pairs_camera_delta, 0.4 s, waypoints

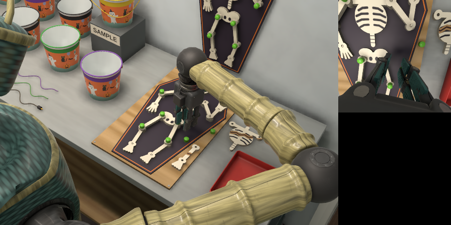R 54 23 1395, -4 71 71, 65 56 -52, 28. Camera 1057, 5 -71 -70

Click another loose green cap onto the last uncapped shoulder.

position x=+2 y=+38 z=-19 rotation rx=-0.1 ry=-0.4 rz=+0.2
